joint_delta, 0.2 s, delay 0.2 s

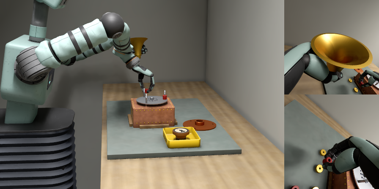R joints 127 27 -103 97 -128 91 -88, 513 40 948, 2 0 -100, 94 -34 1, 7, tips 13 28 105, 21 49 106, 5 48 106. L joints 17 75 13 106 140 -56 50, 498 304 1078, 0 -95 -31, -100 0 0, 28, tips 13 -19 104, 20 -59 105, 6 -60 105. Torso joints 187. Base. Camera 349 -1661 1363, 8 97 -25, 100 -9 -1

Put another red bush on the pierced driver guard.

R562668495647519506468493t501510497i499494498m500495498 L500500500499501499500485t501487497i500505499m500507498 B500500500
